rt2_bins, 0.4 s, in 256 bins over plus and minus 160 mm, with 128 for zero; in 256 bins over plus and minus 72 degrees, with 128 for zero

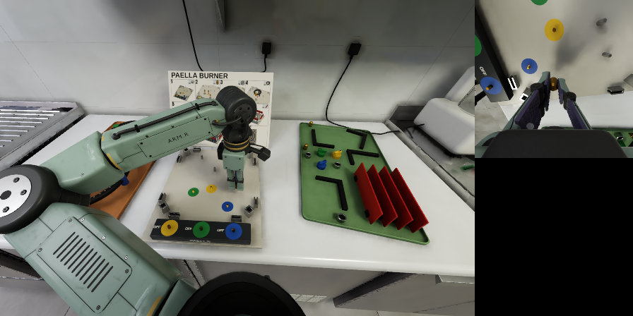R 578 23 72, 0 -1 -100, 99 -15 0, 13. Base. Head 3 43. Camera 239 4 488, 73 4 -68, 5 -100 0

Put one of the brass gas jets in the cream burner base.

0 137 186 128 128 128 165 254 128 128 128 128 128
